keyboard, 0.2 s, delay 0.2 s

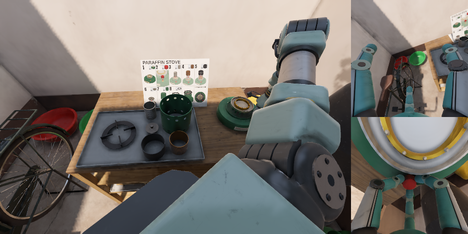R 464 585 517, 1 100 -1, 92 0 39, 29, tips 0 -21 147, 19 11 147, -20 12 147. L -523 122 83, -23 35 91, 96 -5 26, 142, tips 0 82 147, 71 -41 147, -71 -41 147. Base. Head -38 49. Camera 1516, 0 75 66, 100 0 0

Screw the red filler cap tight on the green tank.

R> e3 x18 thumb 0 13 -4 index -9 -6 -6 middle 15 -8 -5
